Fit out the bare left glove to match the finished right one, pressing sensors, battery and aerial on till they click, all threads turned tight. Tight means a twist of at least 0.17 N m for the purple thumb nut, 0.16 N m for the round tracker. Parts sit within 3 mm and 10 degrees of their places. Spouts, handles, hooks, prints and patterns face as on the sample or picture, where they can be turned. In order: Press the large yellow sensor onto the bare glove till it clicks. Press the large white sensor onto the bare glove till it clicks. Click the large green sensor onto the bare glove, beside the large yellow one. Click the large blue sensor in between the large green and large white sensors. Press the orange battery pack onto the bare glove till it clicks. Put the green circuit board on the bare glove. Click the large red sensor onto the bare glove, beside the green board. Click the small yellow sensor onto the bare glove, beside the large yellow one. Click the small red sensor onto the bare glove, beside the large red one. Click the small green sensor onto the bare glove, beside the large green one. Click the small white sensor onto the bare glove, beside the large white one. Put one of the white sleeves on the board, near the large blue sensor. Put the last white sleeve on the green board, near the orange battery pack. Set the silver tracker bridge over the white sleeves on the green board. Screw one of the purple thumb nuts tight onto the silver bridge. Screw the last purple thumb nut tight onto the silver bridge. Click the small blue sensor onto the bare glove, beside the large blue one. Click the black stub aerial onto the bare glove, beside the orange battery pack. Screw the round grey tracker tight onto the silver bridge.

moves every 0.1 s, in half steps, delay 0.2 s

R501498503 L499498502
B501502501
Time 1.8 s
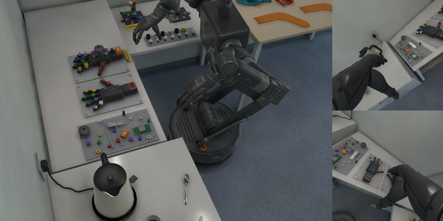C552 R489772572500600500404500474096t515488623i521606624m504606625r487607622l472604602e498738656 L537763471500600500596500526096t515512623i521394624m504394625r487393622l472396602e621760486

B503508504
B506516509
B510525514
L500502494 B513533517
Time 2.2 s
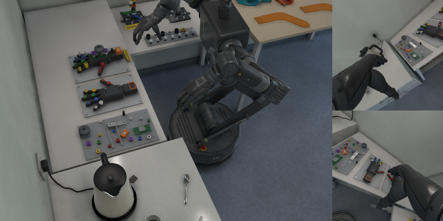C552 R489771568500600500404500472096t515488623i521606624m504606625r487607622l472604602e497738651 L538762469500600500596500527096t515512623i521394624m504394625r487393622l472396602e622761483

B515541521
B517546524
B518551527
B520555529
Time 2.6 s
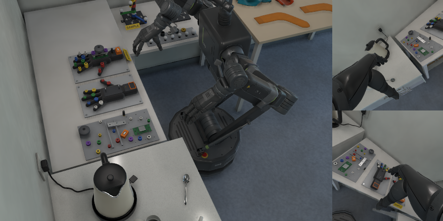C552 R490772544500600500406500467096t515488623i521606624m504606625r487607622l472604602e494738628 L545763448500600500594500533096t515512623i521394624m504394625r487393622l472396602e629761468

B521558531
B522561532
B522561532
B521560531
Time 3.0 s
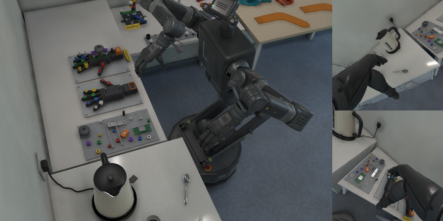C552 R495772511500600500409500459096t515488623i521606624m504606625r487607622l472604602e492738595 L559763419500600500591500541096t515512623i521394624m504394625r487393622l472396602e640761447

B520557530
B520555529
B519549526
B517545524
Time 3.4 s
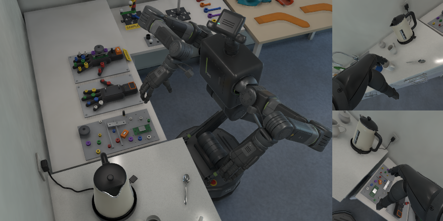C552 R504772477500600501413500451096t515488623i521606624m504606625r487607622l472604602e492738561 L575763391500600500587500549096t515512623i521394624m504394625r487393622l472396602e653760426

B514537520
B511531516
B508523512
B506515508
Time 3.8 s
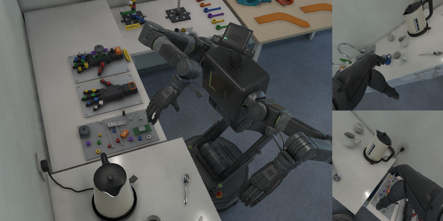C552 R511772454500600501416500445096t515488623i521606624m504606625r487607622l472604602e494738538 L587763373500600501584500554096t515512623i521394624m504394625r487393622l472396602e663760413

hold
hold
hold
hold
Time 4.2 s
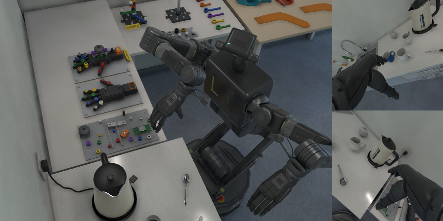C552 R513772449500600500417500444096t515488623i521606624m504606625r487607622l472604602e495738532 L590763369500600500583500556096t515512623i521394624m504394625r487393622l472396602e666760410

hold
hold
hold
hold
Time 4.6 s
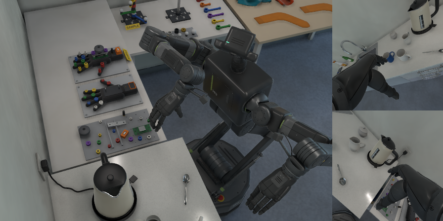C552 R513772449500600500417500444096t515488623i521606624m504606625r487607622l472604602e495738532 L590763369500600500583500556096t515512623i521394624m504394625r487393622l472396602e666761410

hold
hold
Ri501500500r500494501l500499500
Ri502500500m501500500r500467498l502482507
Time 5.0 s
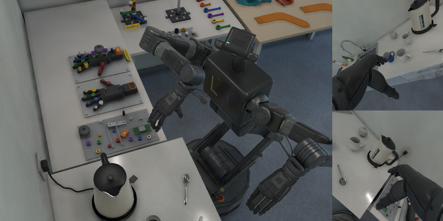C552 R513772450500600500417500444096t515488623i521606624m504606625r487607622l472604602e495738532 L590763370500600500583500556096t515512623i521394624m504394625r487393622l472396602e666760410

Rm502500500r502439474l505451500
Rm502500500r502447453l507439474 L499498502
Ri501500500r504473453l505459452
Rr502494474l503487463
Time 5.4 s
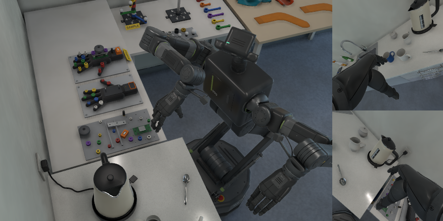C552 R513772449500600500417500444096t515488623i523606624m506606625r489545595l476552600e495738532 L590763369500600500583500556096t515512623i521394624m504394625r487393622l472396602e666760410

Rr500499492l500500483
Rr500500495l500501494
hold
R502500501499500497500r500500498
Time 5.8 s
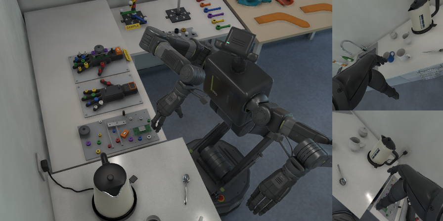C552 R513772449500600500417500444096t515488623i524605624m506606625r490540569l478539561e495738532 L590763369500600500583500556096t515512623i521394624m504394625r487393622l472396602e666761410

R506504502498500493500
R510508502499500487500e497502501
R515512501499498480500e496502505
R521514501497498475500e493504508
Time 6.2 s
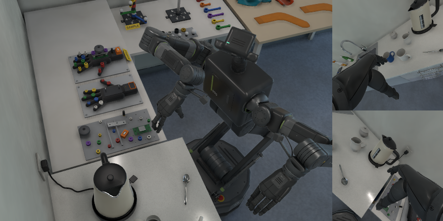C552 R514773449505600500417504444096t515488623i524605624m506606625r490540567l478539559e494739532 L590763369500600500583500556096t515512623i521394624m504394625r487393622l472396602e666760410

R526516504495500468500e489508511
R533514504495502462500e487510512
R537512503494502455500e486510514
R542506501493504450500e483514517
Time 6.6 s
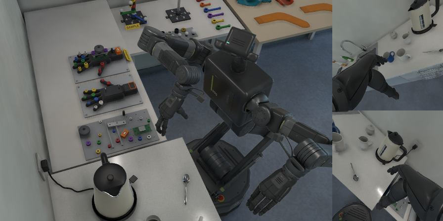C552 R520776449525597497420519444096t515488623i524605624m506606625r490540567l478539559e492740534 L590763369500600500583500556096t515512623i521394624m504394625r487393622l472396602e666761410

R548502503493506444500e484512520
R551492502492508437500e481516521
R552482503493512429500e479518526
R549468501492516424500e476524529
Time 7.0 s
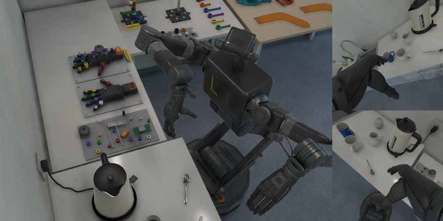C552 R531776449558581491429545445096t515488623i524605624m506606625r490540567l478539559e489742539 L590763369500600500583500556096t515512623i521394624m504394625r487393622l472396602e666761410

R543454499494522419500e479522528
R536440496495526412500e477524532
R520428493496530409500e478524535
R502416490498534405500e478528536
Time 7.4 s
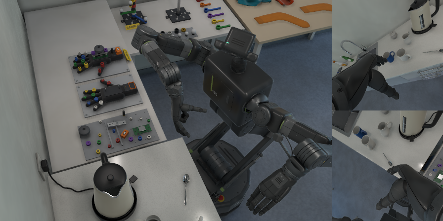C552 R541766448589539478455575451096t515488623i524605624m506606625r490540567l478539559e484747545 L590763369500600500583500556096t515512623i521394624m504394625r487393622l472396602e666761410

R477408487501536402500e479528539
R454406487504540399500e480528542
R425410484508544394500e481530538
R399420483511546391500e483532540
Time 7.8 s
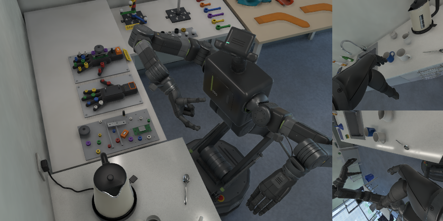C552 R538747444587479455500590457096t515488623i524605624m506606625r490540567l478539559e480752552 L590763369500600500583500556096t515512623i521394624m504394625r487393622l472396602e666761410

R373434486514548390500e484534543
R352456491516548391500e486532542
R334480497519550387500e488532549
R324512506524550387500e490532543
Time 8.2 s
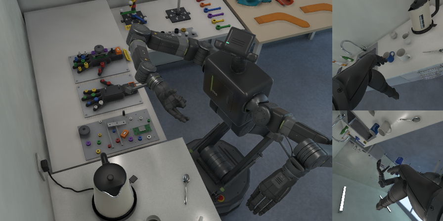C552 R513732440534437430550575456096t515488623i524605624m506606625r490540567l478539559e477758561 L590763369500600500583500556096t515512623i521394624m504394625r487393622l472396602e666761410

R323540516526550386500e492534548
R325570528528550387500
R335596540529548389500
R344612556528550393500e499530549
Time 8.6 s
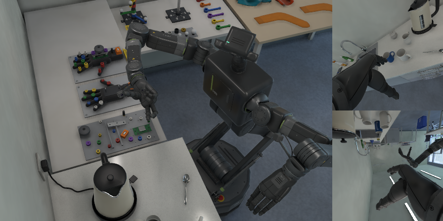C552 R475739441462453421576533444096t515488623i524605624m506606625r490540567l478539559e475764570 L590763369500600500583500556096t515512623i521394624m504394625r487393622l472396602e666761410

R348622575528554397500e500528545
R351624593531558402500e503526548
R351614617530562411500e506514545
R355606640528564414500e508512546
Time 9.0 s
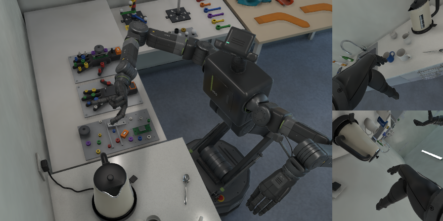C552 R443765455421510439561496421096t515488623i524605624m506606625r490540567l478539559e476769580 L590763369500600500583500556096t515512623i521394624m504394625r487393622l472396602e666761410

R371594654526562420500e510512547
R400582657524554426500e510508540
R429570653520546431500e511504538
R460558641516538435500
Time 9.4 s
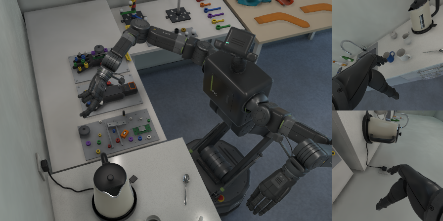C552 R418787485425563479519489402096t515488623i524605624m506606625r490540567l478539559e477771589 L590763369500600500583500556096t515512623i521394624m504394625r487393622l472396602e666761410

R481550630513532437500
R497538614509524442500
R509528600505518446500
R515520589501514451500
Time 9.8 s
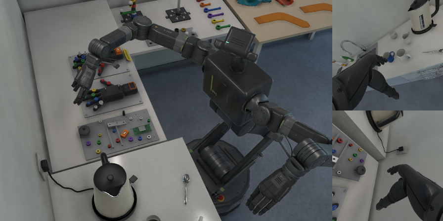C552 R414798512456590499494496400096t515488623i524605624m506606625r490540567l478539559e480772596 L590763370500600500583500556096t515512623i521394624m504394625r487393622l472396602e666761410

R520514576499512457500e509498523
R521508564499508463500
R519502552499506470500
R517500541499502474500
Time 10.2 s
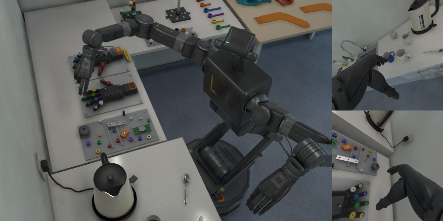C552 R418802527485599501485499401096t515488623i524605624m506606625r490540567l478539559e482773601 L590763370500600500583500556096t515512623i521394624m504394625r487393622l472396602e666761410

R515498529499502480500
R509498521499502487500
hold
R502498505499500497500
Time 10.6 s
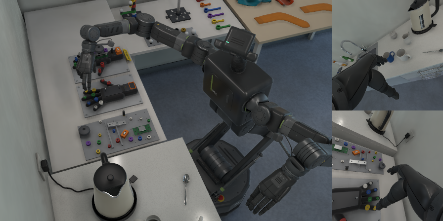C552 R422802534499600500483500401096t515488623i524605624m506606625r490540567l478539559e483773602 L590763370500600500583500556096t515512623i521394624m504394625r487393622l472396602e666761410

hold
hold
R500500500
hold
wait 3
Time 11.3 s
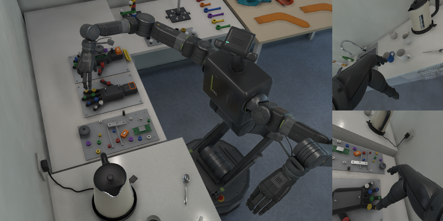C552 R422802534500600500483500401096t515488623i524605624m506606625r490540567l478539559e483774602 L590763370500600500583500556096t515512623i521394624m504394625r487393622l472396602e666761410

hold
R501498498i500498501
R502502488t500506501i500491501m500494500
R504508474t500511501i500486501m500488500
R506516455t500511501i500488500m500488500
R510520440498500499500t500512500i500490500m500488500
R512522430497500501500t500512500i500489500m500488500e488500474
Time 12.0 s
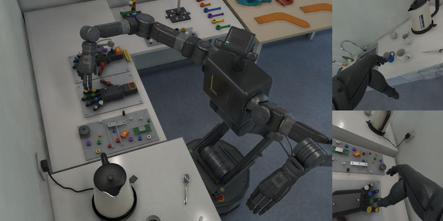C552 R423804528500600500483500401078t515499624i524590626m506594625r490540567l478539559e482774601 L590763370500600500583500556096t515512623i521394624m504394625r487393622l472396602e666761410

R512522430t500512500i500489500m500488500e487498472
R512524430497500501500t500512500i500489500m500488500e485500466
R514526430t500511500i500489500m500488500e487504467
R511522431t500510500i500494500m500493500
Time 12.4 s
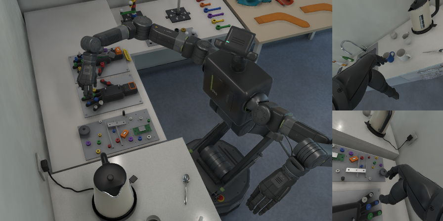C552 R425809516500600499483499401051t515513624i524578626m506580625r490540567l478539559e479774595 L590763370500600500583500556096t515512623i521394624m504394625r487393622l472396602e666761410

R511524431t500504500i500496500m500495500
R511526431497500501500t500503500m500496500
R511526431t500499500i500498500m500499500r500501499
R511528431t501510498i500494498m500495498r500501498l501500499
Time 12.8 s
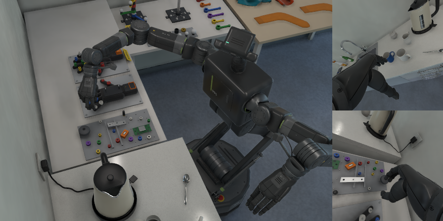C552 R427814501500600498483498401035t515521624i524570626m506571625r490540567l478539559e476775587 L590763370500600500583500556096t515512623i521394624m504394625r487393622l472396602e666761410

R510526433497500501500t500502500i500500499m500499500r500501500l501500500
R513528432t500506499i500498499m500497499r500500499e492506454
R512528434t499497501i500503501m500502501r500500501l500500501e492504452
R512530434498500499500e495504451
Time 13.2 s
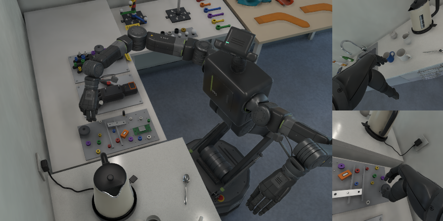C552 R429819488499600497483497401027t515526624i524568624m506568625r490541566l479539559e474777578 L590763369500600500583500556096t515512623i521394624m504394625r487393622l472396602e666761410

R511534436
R509534437497502501500t500499500
R510538440497502501500
R510540440497500501500
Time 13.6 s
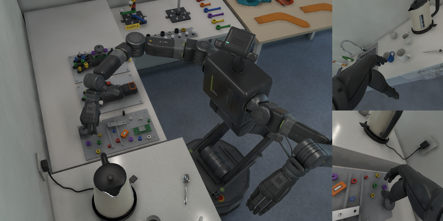C552 R432826474500600496483496402031t515524625i524570625m506570625r490541566l479539560e473779567 L590763369500600500583500556096t515512623i521394624m504394625r487393622l472396602e666761410

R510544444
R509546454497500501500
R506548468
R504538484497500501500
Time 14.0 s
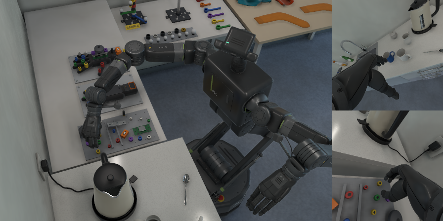C552 R433835463499600495483495402031t515524624i524570625m506570625r490541566l479539560e473783557 L590763369500600500583500556096t515512623i521394624m504394625r487393622l472396602e666761410

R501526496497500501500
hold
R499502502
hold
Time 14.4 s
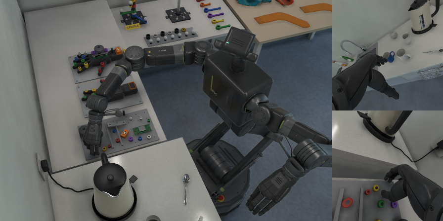C552 R434841460499600494483494402031t515524624i524570625m506570625r490541566l479539560e473787555 L590763369500600500583500556096t515512623i521394624m504394625r487393622l472396602e666761410

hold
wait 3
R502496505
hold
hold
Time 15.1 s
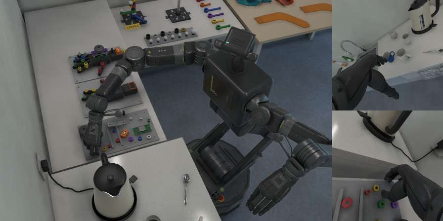C552 R434841460499600494483493402031t515524624i524570625m506570625r490541566l479539560e473787555 L590763369500600500583500556096t515512623i521394624m504394625r487393622l472396602e666761410

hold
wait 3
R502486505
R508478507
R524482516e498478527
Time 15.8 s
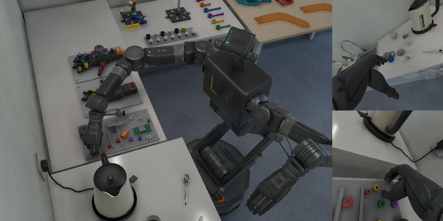C552 R434841461499600494483494402031t515524624i524570625m506570625r490541566l479539560e473787556 L590763369500600500583500556096t515512623i521394624m504394625r487393622l472396602e666761410

R540498524
R535510522
R517514511
R505512504
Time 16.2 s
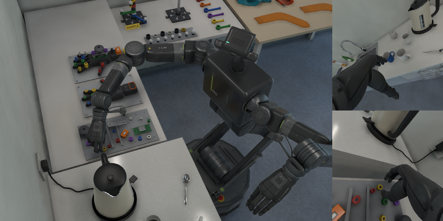C552 R440839464498600494483493402031t515524624i524570625m506570625r490541566l479539560e473784562 L590763369500600500583500556096t515512623i521394624m504394625r487393622l472396602e666761410

hold
hold
hold
hold
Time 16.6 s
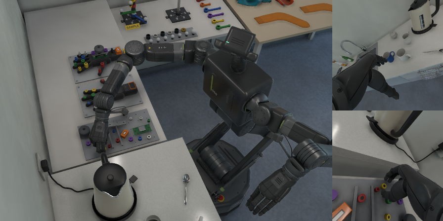C552 R440841464499600494483493402031t515524624i524570625m506570625r490541566l479539560e473785562 L590763369500600500583500556096t515512623i521394624m504394625r487393622l472396602e666761410

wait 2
R499506502
R500514500
R502516501
R501512503
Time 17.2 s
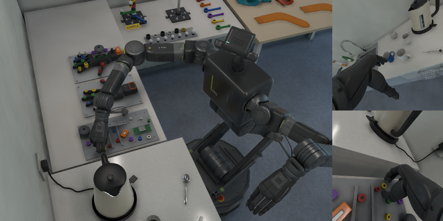C552 R440843464499600494483494402031t515524624i524570625m506570625r490541566l479539560e473785562 L590763369500600500583500556096t515512623i521394624m504394625r487393622l472396602e666761410

hold
hold
hold
Rt500503500i500497500m500497500
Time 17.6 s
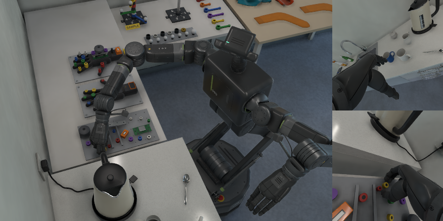C552 R440844464499600494483494402031t515524624i524570625m506570625r490541566l479539560e473786562 L590763369500600500583500556096t515512623i521394624m504394625r487393622l472396602e666761410

Rt500505500i500495500m500495500
Rt500505500i500495500m500495500
Rt500505500i500495500m500495500
Rt500504500i500495500m500495500
Rt500504500i500495500m500495500
Rt500504500i500495500m500495500
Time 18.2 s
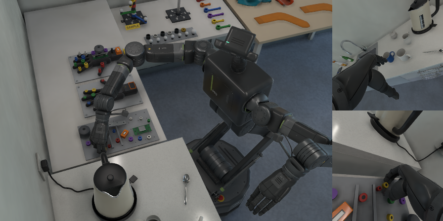C552 R440844464499600494483493402018t515530624i524563625m506563625r490541566l479539560e473786562 L590763369500600500583500556096t515512623i521394624m504394625r487393622l472396602e666761410

Rt500499500i500494500m500494500
Rt500504499i500498499m500498499
Rt501512496i499497498m500497497r500500497l500500498
Rt502520493i498495497m500495496
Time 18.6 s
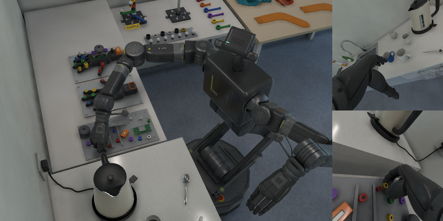C552 R440844464499600494483493402013t515530625i524558626m506558626r490541566l479539560e473786562 L590763369500600500583500556096t515512623i521394624m504394625r487393622l472396602e666761410

Rt502518494i498493498m500493497r500500497l501500497
Ri498492497m500492497r500500497
R501486503t502515495i499491497r500500497l501501497
R500470504r500500497
